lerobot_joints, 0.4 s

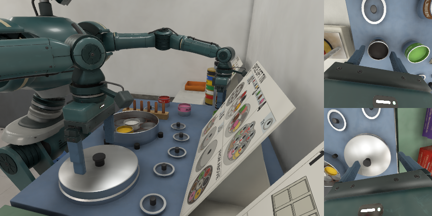R joints 103 73 -99 127 -84 91 -126, 348 -288 111, -1 0 -100, 0 -100 0, 110. L joints 94 31 -108 52 102 -79 8, 613 295 46, 1 0 -100, -19 -98 0, 72. Torso joints 377. Base. Camera 587 -635 365, -24 90 -36, 97 26 0
{"right_j1.pos": 103.3, "right_j2.pos": 72.9, "right_j3.pos": -98.9, "right_j4.pos": 127.3, "right_j5.pos": -84.3, "right_j6.pos": 90.8, "right_j7.pos": -125.9, "right_grip.pos": 100, "left_j1.pos": 93.9, "left_j2.pos": 31.2, "left_j3.pos": -108.0, "left_j4.pos": 52.0, "left_j5.pos": 102.4, "left_j6.pos": -79.0, "left_j7.pos": 8.5, "left_grip.pos": 65, "t1.pos": 376.8, "forward.pos": 0.0, "left.pos": 0.0, "turn_left.pos": 0.0}

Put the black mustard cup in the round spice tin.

{"right_j1.pos": 103.3, "right_j2.pos": 72.9, "right_j3.pos": -98.9, "right_j4.pos": 127.3, "right_j5.pos": -84.3, "right_j6.pos": 90.8, "right_j7.pos": -125.9, "right_grip.pos": 100, "left_j1.pos": 93.0, "left_j2.pos": 31.1, "left_j3.pos": -107.9, "left_j4.pos": 51.9, "left_j5.pos": 102.1, "left_j6.pos": -78.4, "left_j7.pos": 8.5, "left_grip.pos": 30, "t1.pos": 376.9, "forward.pos": -0.1, "left.pos": 0.0, "turn_left.pos": 0.0}
